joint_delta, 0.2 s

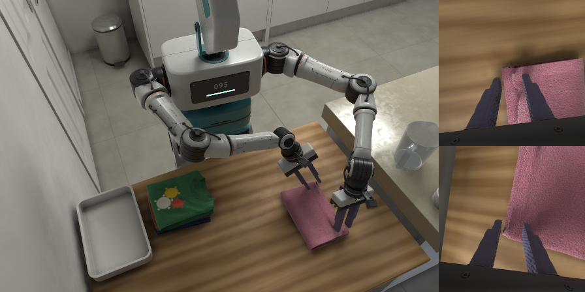R joints 87 -16 -104 77 -112 52 101, 412 272 852, 26 45 -85, 10 -89 -44, 36. L joints 86 47 -98 78 -93 66 39, 594 301 837, 22 -8 -97, 11 -99 10, 36. Torso joints 337. Base. Camera 1001 -237 1952, -61 16 -78, 28 96 -2

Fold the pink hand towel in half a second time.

R492501504497493484503500 L499507501499502500490500 B500500500
